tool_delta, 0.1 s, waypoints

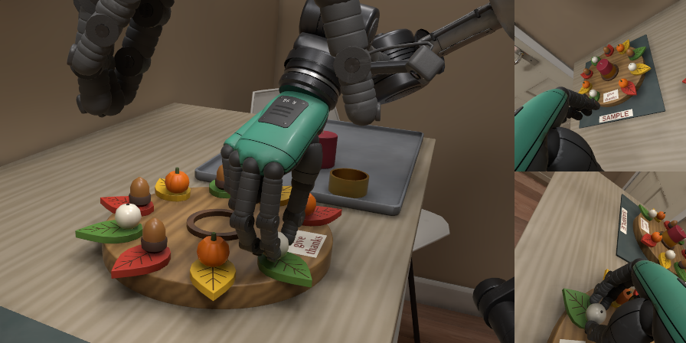R 32 230 478, 0 100 0, -61 0 -79, 19, tips 15 30 124, 24 64 125, 7 65 125, -10 40 63, -21 39 57. L -6 50 262, 0 100 0, 100 0 -7, 96, tips 15 12 123, 21 -106 124, 4 -106 125, -13 -107 122, -28 -104 102. Base. Camera 282, 2 32 95, 100 -6 0

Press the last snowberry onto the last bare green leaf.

R500500501499500500485t501514495i499495499m500493497r500500497l501500498 L501499500 B500500500
